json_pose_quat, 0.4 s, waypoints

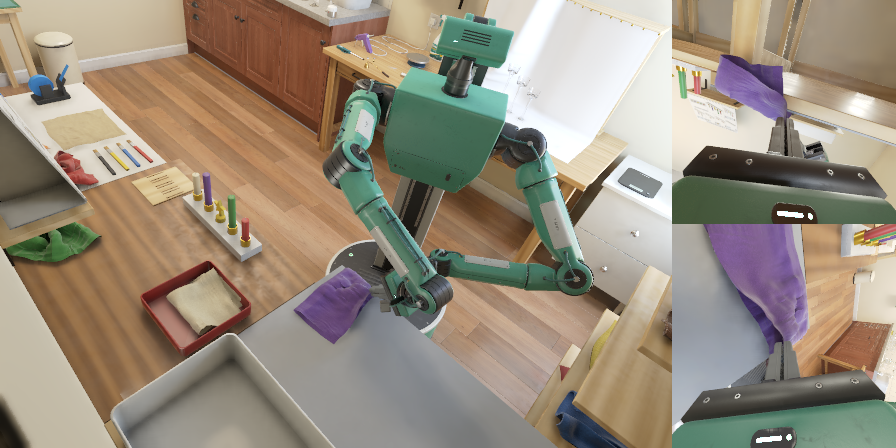R 574 -11 864, -35 -61 -71, -30 -65 70, 2. L 491 23 806, 82 -57 0, 57 82 -8, 2. Base. Camera 1306 21 1727, -72 -17 -67, -35 92 14
{"right": {"position": [0.574, -0.011, 0.864], "rotation": [0.366, 0.901, -0.208, -0.107], "gripper": 0.002}, "left": {"position": [0.491, 0.023, 0.806], "rotation": [0.665, 0.184, 0.683, -0.242], "gripper": 0.002}, "base": [0.000, 0.000, 0.000]}

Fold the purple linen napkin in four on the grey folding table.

{"right": {"rotation": [0.364, 0.902, -0.209, -0.104], "gripper": 0.012}, "left": {"rotation": [0.665, 0.185, 0.682, -0.241], "gripper": 0.000}}
